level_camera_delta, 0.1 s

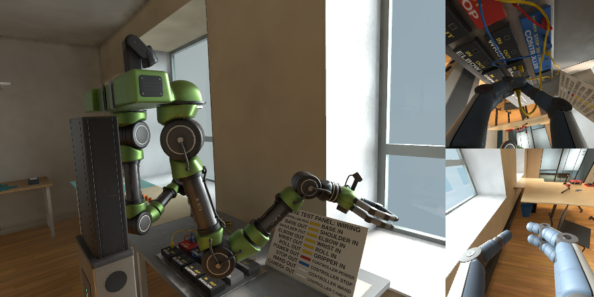R 440 292 698, 69 34 -64, -65 -8 -75, 24, tips 0 -21 145, 12 20 146, -12 20 146. L -133 528 1351, 27 88 -39, 95 -18 24, 0, tips 0 9 143, 12 2 140, -12 -15 147. Base. Camera 719, -1 11 99, 100 5 0

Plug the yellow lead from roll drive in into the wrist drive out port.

R500500500500500500499t500501500i500500500m500499500 L514542482490501493500t500481490i500505497m500528486 B500500500
